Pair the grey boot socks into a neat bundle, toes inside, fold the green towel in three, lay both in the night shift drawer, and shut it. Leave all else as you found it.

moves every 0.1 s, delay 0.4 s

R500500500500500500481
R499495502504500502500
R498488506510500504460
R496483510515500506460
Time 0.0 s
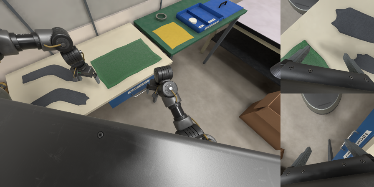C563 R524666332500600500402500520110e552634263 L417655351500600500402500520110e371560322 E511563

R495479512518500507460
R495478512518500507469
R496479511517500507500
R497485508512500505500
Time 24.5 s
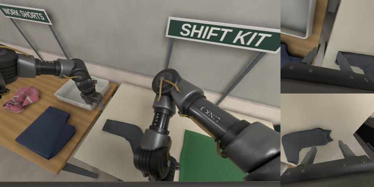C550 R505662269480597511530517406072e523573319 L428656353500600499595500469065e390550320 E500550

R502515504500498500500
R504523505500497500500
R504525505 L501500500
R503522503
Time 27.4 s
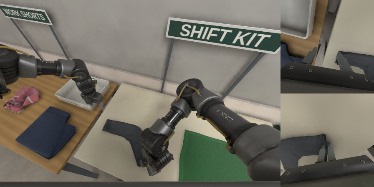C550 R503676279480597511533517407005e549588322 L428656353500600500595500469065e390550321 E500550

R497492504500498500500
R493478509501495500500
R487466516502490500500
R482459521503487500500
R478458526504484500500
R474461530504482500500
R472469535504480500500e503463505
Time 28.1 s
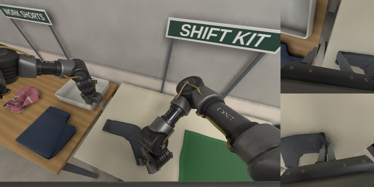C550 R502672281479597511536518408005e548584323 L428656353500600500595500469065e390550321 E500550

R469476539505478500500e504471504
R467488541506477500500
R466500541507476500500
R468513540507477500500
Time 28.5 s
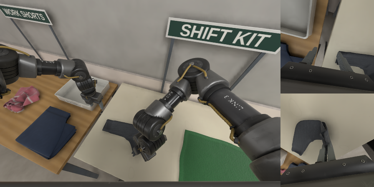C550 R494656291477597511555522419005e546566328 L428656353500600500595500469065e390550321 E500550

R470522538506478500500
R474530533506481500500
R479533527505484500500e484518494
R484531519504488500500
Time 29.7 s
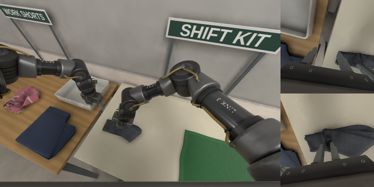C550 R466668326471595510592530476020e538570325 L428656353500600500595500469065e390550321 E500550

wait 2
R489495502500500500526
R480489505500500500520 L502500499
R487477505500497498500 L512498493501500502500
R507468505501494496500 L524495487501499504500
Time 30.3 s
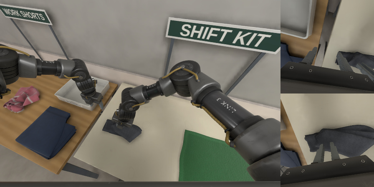C550 R466668326471595510592530476020e538570325 L428656353500600500595500469065e390550321 E500550

R531465505501490494500 L537494481501498505500
R550469507500488492500e528463511 L546496477501498505500
R561476508500488492500e536465510 L550498475501499505500e542501514
R564484508499488492500 L549499475501499504500
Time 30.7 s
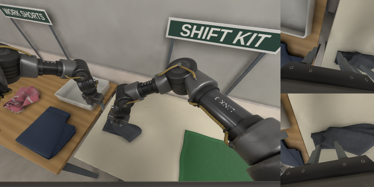C550 R462662327473596510594528479040e535567325 L432656351499600500595502469065e392550321 E500550

R565490508499488492500 L548499475501499503500
R566496507499488492500 L548503473501499503500
R565497508499488493500 L549502474501499503500
R566500508498489493500e540485498 L550503473501499503500
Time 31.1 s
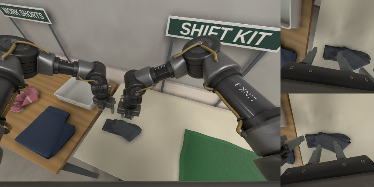C550 R481649330481598507598519495040e544552329 L449653342491600502596509472065e404550326 E500550

R567503507498490493500e540489497 L549503473501499503500
R566503507498491494500 L548504473501499503500e561499496
R561504507499492495500e547504493 L544505475e560496494
R557508505499494496500e545510491 L540507476500500501500
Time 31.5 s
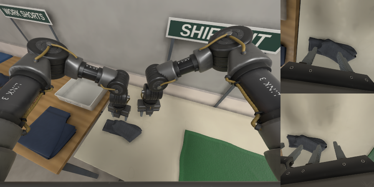C550 R508648334491600503599509512040e563545330 L470655331487599504596513474065e425553330 E500550

R549508505499496497500e539510491 L535506479
R539508505e536514490 L527506482
R522505503e523510493 L515505489500500500500
hold
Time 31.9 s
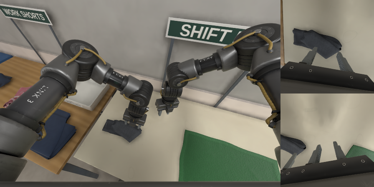C550 R534649337498600501597501524040e581542328 L488657320484599505595517475065e449553329 E500550

hold
hold
hold
hold
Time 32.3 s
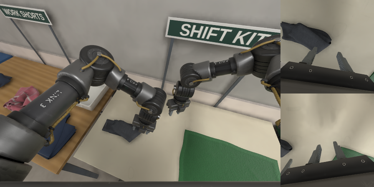C550 R548652338500600500597500526040e595547324 L498659314483598505595518475065e461557326 E500550

L497513502500499500500
L494527505
L492533505500499500500
L494531504e494526498
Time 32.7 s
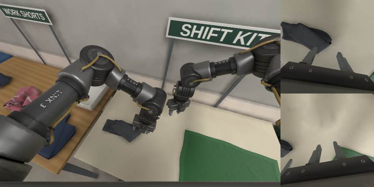C550 R548652338500600500597500526040e596547324 L498659314483599504595517475065e462557326 E500550

L496525502e494528497
L498519501500500500490e495522497
L498510501
L496504501500500500483
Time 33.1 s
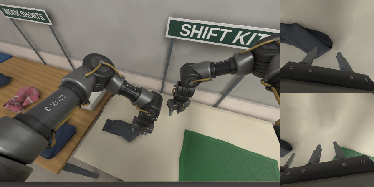C550 R548652338500600500597500526040e595547324 L495669316483598504595518476065e461563325 E500550

L493502502
L493502502500500500490
L492502502
R500500500 L493502501500500500490
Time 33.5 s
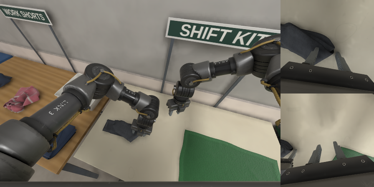C550 R548652338500600500597500526040e595547324 L494676317483598504596517476049e458572324 E500550

L493502501
L495502501500500500490
L494503501
L495504501500500500491
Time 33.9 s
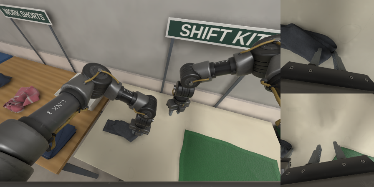C550 R548652338500600500597500526040e595547324 L492676317483599504596517476030e456572325 E500550

L493504501
L495505501500500499494
L495505501500500499495
L497505500
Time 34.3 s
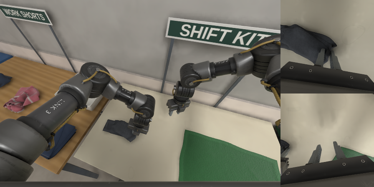C550 R548652338500600500597500526040e595547324 L490676318483598504595518476013e455572326 E500550

L498505500499500500500
hold
hold
hold
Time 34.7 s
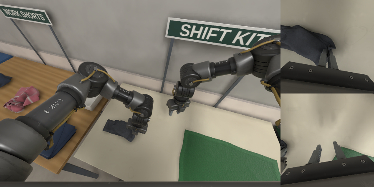C550 R548652338500600500597500526040e595547325 L488676318483598505596517476007e453571326 E500550

hold
L491492502499500497500
L483479504498500494500
L476469507498500491500
L471465508497500488500
L467466508496500486500
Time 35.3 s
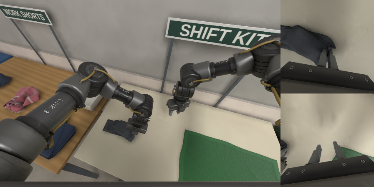C550 R548652338500600500597500526040e595547325 L488676318483598504596517476007e453571326 E500550

L464471509496500485500
L461480510496500484500
L458488512496500483500
L457499512495500483500e421502469
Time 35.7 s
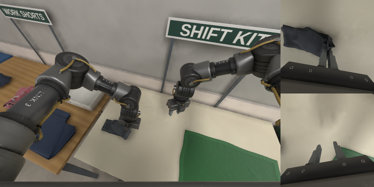C550 R548652338500600500597500526040e595547324 L480665320495600502597506476007e434562329 E500550

L457507511495500483500
L461515510496500484500
L466520509497500485500
L473523507497500488500
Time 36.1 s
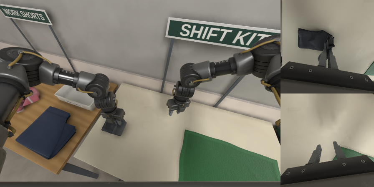C550 R548652338500600500597500526040e595547324 L464656325517599496596483476007e399557324 E500550

L480520506498500492529
L487511504
L492503502500500499500
hold
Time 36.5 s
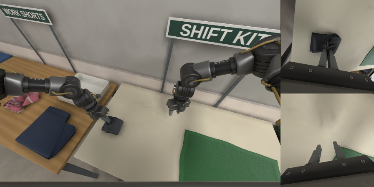C550 R548652338500600500597500526040e596547324 L448661329539592490589460478007e376563311 E500550

L499499500
hold
hold
hold
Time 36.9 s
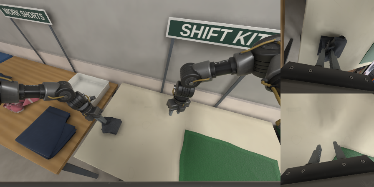C550 R548652338500600500597500526040e596547324 L441666331545588488586453479022e372566307 E500550

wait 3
R493500504501493503500 L494489505499493505500
R485500509502485505500 L487479511497486510503
R475502515503478507500 L485476517497479514500
R466503521504475508500 L486481521497476516500e511480512
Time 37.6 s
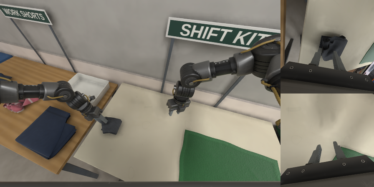C550 R548652338500600500597500526040e595547324 L441666331545588489586453479036e371566307 E500550

R457505526506473509500 L487486525498473517500e518483517
R454506528506473509500 L488491527499473517500e523486519
R453507528507474508500 L490495528500472516500
R453507528508475508500 L491497529502472516503
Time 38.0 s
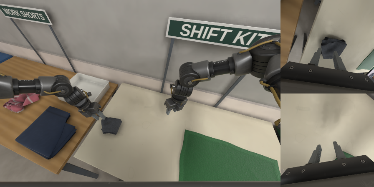C550 R542652341494600501590504543040e594548325 L437660335536593493593463495039e371561307 E500550

R453508528508476507500 L492499529504472515500
R454509527508477507500 L493501529506472514500
R455509527509479506500 L494504529507473513500
R459509525508482505500 L494507528508475512500
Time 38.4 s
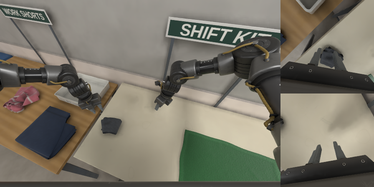C550 R524655352481598505567509574040e584551328 L432655346515599501593486533039e379555314 E500550

R464510521506488504500 L495510527507479510500
R472510516504493503500 L495511524506485507500
R485507509 L497508515504492504500
R495503504
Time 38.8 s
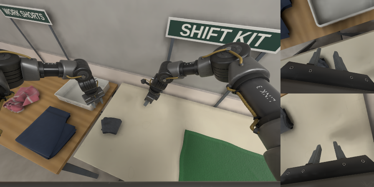C550 R505658364470595508538505592040e569557330 L429656358492599510575499566042e391555321 E500550

hold
hold
hold
B500500499
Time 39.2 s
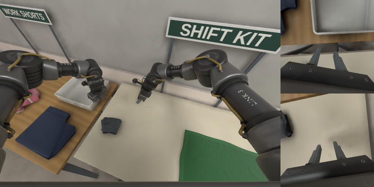C550 R494662371465593509526500597040e558562329 L427659367479597515558500582042e402559325 E500550

B500500494
B500500487
B500500480
B500500474
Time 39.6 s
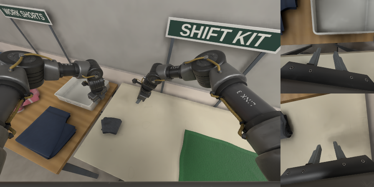C550 R493662371465593509526500596040e558563330 L427659368479597515558500582042e402560325 E500550

L502500500 B500500468
R501500500 L502500501 B500500462
B500500457
R501499499 B500500451
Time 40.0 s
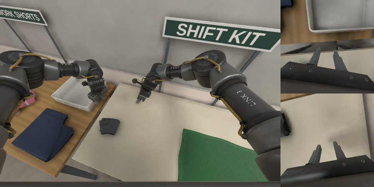C550 R494662371465593510526500596040e558563330 L427660368479597515558500582042e402560325 E500550

R502499499 B500500446
B500500441
B500500436
L501499500 B500500432
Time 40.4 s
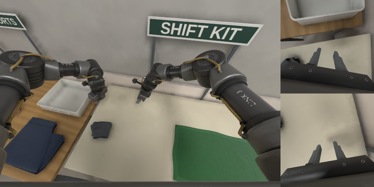C550 R494662371465593509526500596040e558563329 L428660368479597515558500582042e403560325 E500550

B500500428
R501500500 B500500425
L501500499 B500500422
B500500420
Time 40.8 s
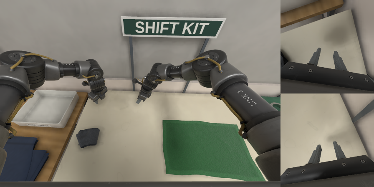C550 R494662371465593510526500596040e558562329 L427660368479597515558500582042e402560325 E500550

B500500417
B500500417
B500500416
L500499500 B500500415
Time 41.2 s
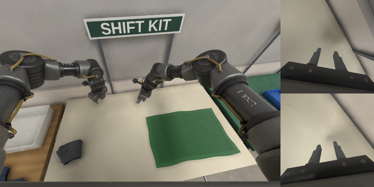C550 R494662371465593509526500596040e558562329 L428660368479597515558500582042e403560325 E500550

B500500415
B500500417
B500500418
B500500419
